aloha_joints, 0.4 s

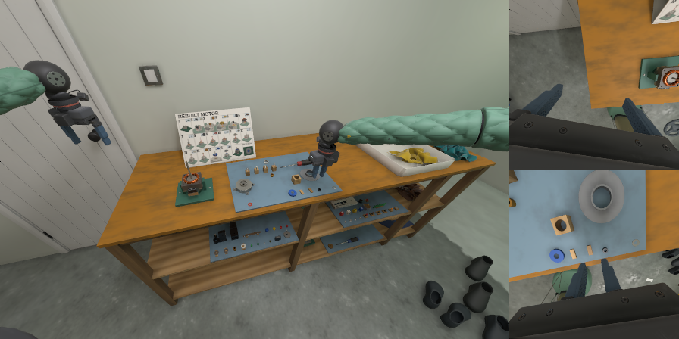R joints 106 47 -117 108 -85 72 -141, 748 -234 964, 0 0 -100, 32 -95 0, 27. L joints 130 82 -121 102 97 -97 19, 656 651 1149, 0 0 -100, 0 -100 0, 110. Torso joints 691. Camera 147 9 1461, 78 6 -63, 7 -100 0
[2.267, 1.428, -2.110, 1.774, 1.689, -1.694, 0.329, 1.00, 1.842, 0.826, -2.045, 1.885, -1.478, 1.248, -2.462, 0.24, 0.691]

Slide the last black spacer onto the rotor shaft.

[2.266, 1.428, -2.111, 1.772, 1.689, -1.693, 0.326, 1.00, 1.807, 0.858, -2.067, 1.866, -1.516, 1.219, -2.502, 0.24, 0.690]
